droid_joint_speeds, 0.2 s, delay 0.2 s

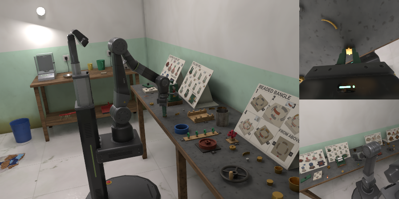R joints -11 11 116 0 53 35, 355 -8 24, -1 0 -100, -40 -92 1, 19. Torso joints 314. Base. Camera -61 -1618 688, 19 93 -32, 97 -22 -8

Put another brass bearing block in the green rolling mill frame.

[-0.11, -0.35, -0.36, 0.01, 0.47, 0.07, 1.00, 0.000, 0.000, 0.000, 0.00]
